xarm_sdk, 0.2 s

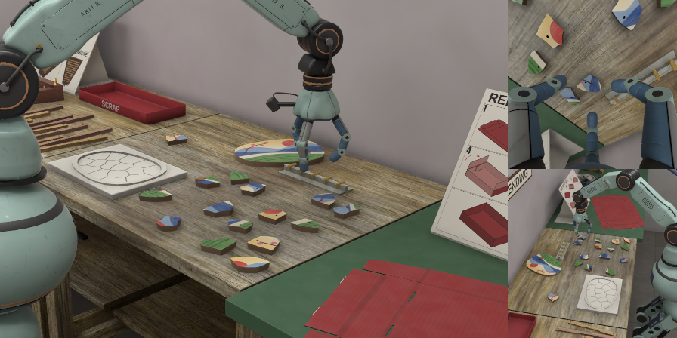R 549 -190 103, -1 1 -100, 92 39 -1, 70, tips 0 -51 147, 34 20 142, -34 20 142. Base. Camera -548 -1307 660, 60 72 -35, 77 -64 1
arm.set_servo_cartesian([548.8, -190.1, 103.0, -179.7, -0.6, 113.1])
arm.set_gripper_position(420)
arm.move_thumb(0.0, -50.6, 146.8)
arm.move_index(34.2, 19.5, 141.6)
arm.move_middle(-34.2, 19.5, 141.6)
base.move(0.0, 0.0, 0.0)

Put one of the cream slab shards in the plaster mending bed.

arm.set_servo_cartesian([566.0, -205.3, 62.0, -179.8, 0.1, 101.6])
arm.set_gripper_position(340)
arm.move_thumb(0.0, -39.6, 140.8)
arm.move_index(30.2, 17.5, 135.6)
arm.move_middle(-30.2, 17.5, 135.6)
